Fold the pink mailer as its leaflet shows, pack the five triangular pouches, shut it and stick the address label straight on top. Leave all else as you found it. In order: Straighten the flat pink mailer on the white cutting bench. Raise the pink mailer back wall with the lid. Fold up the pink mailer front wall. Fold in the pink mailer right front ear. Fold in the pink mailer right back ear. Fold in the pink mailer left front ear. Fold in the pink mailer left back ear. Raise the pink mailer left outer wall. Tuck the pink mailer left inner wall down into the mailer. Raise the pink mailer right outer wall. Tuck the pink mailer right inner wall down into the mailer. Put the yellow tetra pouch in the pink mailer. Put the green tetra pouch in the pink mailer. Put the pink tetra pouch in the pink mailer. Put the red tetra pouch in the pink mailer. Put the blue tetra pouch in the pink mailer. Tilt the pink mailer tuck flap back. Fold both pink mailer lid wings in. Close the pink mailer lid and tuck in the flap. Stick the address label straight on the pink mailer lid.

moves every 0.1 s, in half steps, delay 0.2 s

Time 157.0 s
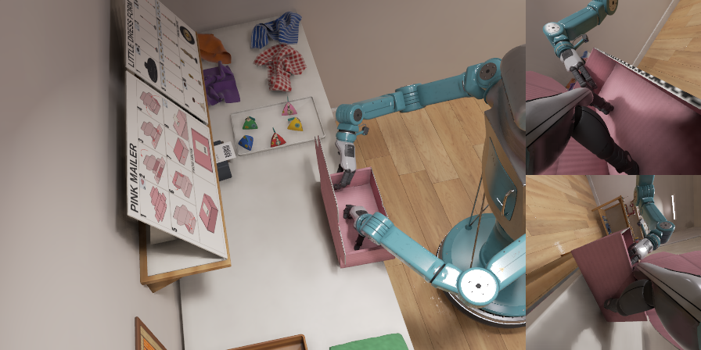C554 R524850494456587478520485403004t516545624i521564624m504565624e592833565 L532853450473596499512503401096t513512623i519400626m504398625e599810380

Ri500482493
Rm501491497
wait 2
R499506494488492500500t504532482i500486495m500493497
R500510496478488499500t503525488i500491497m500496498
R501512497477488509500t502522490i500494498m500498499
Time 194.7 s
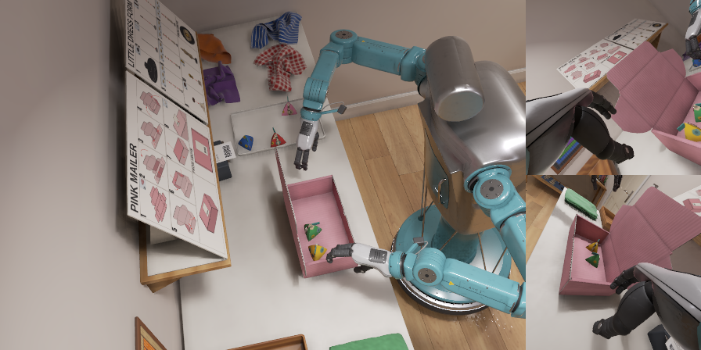C554 R500825506500600499452499412066t515506624i522587626m504587625e538792593 L521804399445582516579557477066t515493625i521413626m504413625e633783357

R420514608500526500500
R461516626501528502500
R496516642501528502500
R517516649501526502500e586492577
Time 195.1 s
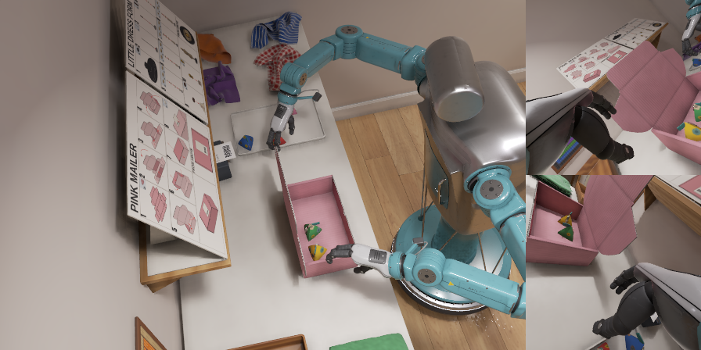C554 R481828528501600499436500423066t515506624i522587626m504587625e543793599 L521804399445582516579557477066t515493625i521413626m504413625e632783357

R523518652500526500500e590486569
R522516650502526499500
R522516650502526499500
R517512618500520500500
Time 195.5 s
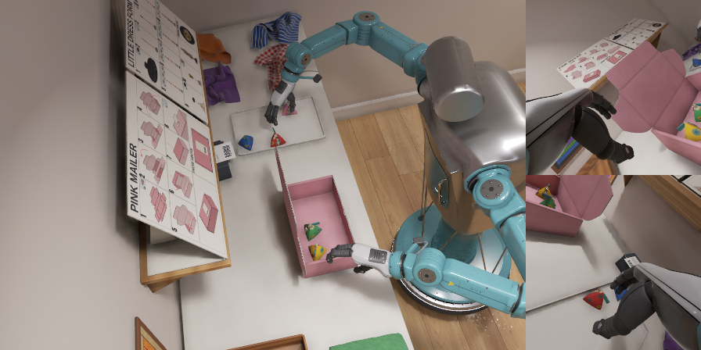C554 R483831559500600499422499437066t515506624i522587626m504587625e560792614 L521804399445582516579557477066t515493625i521413626m504413625e632783357

R509506558500510500500
R501502513
hold
hold
